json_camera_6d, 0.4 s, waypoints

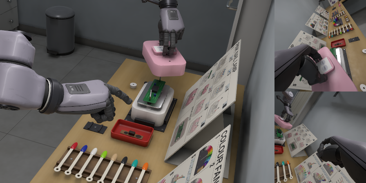R -67 59 774, 35 67 66, 84 -54 10, 0, tips 32 78 95, 26 110 122, 5 41 64, -11 37 59, -27 36 54. L 94 -152 1297, -9 84 54, -23 -54 81, 46, tips 15 -17 124, 23 -77 125, 5 -78 125, -12 -43 55, -28 -40 51. Base. Camera 759, 10 -84 -53
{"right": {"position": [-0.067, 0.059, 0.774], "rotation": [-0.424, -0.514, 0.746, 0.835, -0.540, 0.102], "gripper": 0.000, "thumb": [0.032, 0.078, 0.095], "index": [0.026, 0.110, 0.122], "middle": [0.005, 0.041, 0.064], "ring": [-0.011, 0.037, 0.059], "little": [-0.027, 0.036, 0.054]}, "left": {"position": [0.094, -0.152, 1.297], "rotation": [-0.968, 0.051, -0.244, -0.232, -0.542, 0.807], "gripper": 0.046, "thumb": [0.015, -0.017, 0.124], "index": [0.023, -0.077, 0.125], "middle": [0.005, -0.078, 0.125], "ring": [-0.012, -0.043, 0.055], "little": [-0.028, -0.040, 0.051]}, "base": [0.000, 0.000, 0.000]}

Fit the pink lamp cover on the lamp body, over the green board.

{"right": {"position": [-0.067, 0.059, 0.774], "rotation": [-0.424, -0.515, 0.745, 0.835, -0.541, 0.102], "gripper": 0.000, "thumb": [0.032, 0.079, 0.095], "index": [0.027, 0.110, 0.122], "middle": [0.005, 0.041, 0.064], "ring": [-0.011, 0.037, 0.058], "little": [-0.027, 0.036, 0.054]}, "left": {"position": [0.075, -0.119, 1.228], "rotation": [-0.970, -0.197, 0.142, 0.224, -0.497, 0.839], "gripper": 0.031, "thumb": [0.018, -0.052, 0.113], "index": [0.021, -0.058, 0.121], "middle": [0.005, -0.058, 0.119], "ring": [-0.012, -0.042, 0.056], "little": [-0.027, -0.040, 0.051]}, "base": [0.000, 0.000, 0.000]}
